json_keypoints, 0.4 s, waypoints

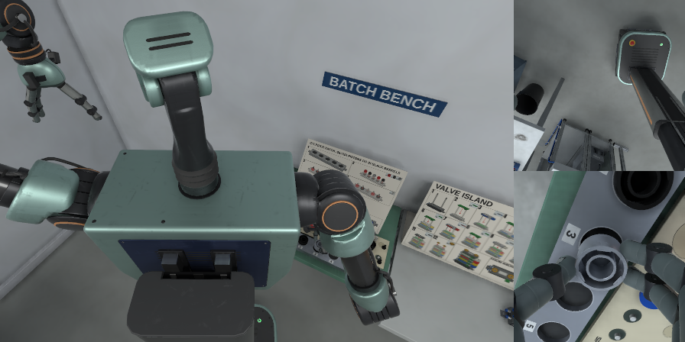R 282 -352 859, 0 0 -100, 100 4 0, 32, tips 0 -25 145, 12 23 146, -12 24 146. L 338 391 1446, 0 0 -100, 0 -100 0, 126, tips 0 75 145, 12 -74 147, -12 -74 147. Base. Camera -235 -92 1882, 66 0 -75, 0 -100 1
{"right": {"points": [282.2, -352.3, 979.0, 256.6, -352.7, 859.0, 308.1, -350.7, 859.0], "thumb": [0.0, -24.8, 144.8], "index": [11.5, 23.3, 146.1], "middle": [-11.5, 24.2, 146.2]}, "left": {"points": [338.1, 391.0, 1566.4, 337.9, 317.8, 1446.5, 337.9, 463.9, 1446.3], "thumb": [0.0, 75.2, 145.4], "index": [11.5, -74.1, 146.5], "middle": [-11.5, -74.1, 146.5]}, "base": [0.0, 0.0, 0.000]}

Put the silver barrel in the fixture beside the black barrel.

{"right": {"points": [282.2, -351.6, 976.9, 263.9, -352.2, 857.0, 300.6, -350.7, 856.9], "thumb": [0.0, -8.8, 139.0], "index": [11.5, 10.6, 142.2], "middle": [-11.5, 10.4, 142.2]}, "left": {"points": [338.7, 392.2, 1565.9, 338.6, 319.0, 1446.0, 338.6, 465.1, 1445.9]}, "base": [0.0, 0.1, 0.000]}
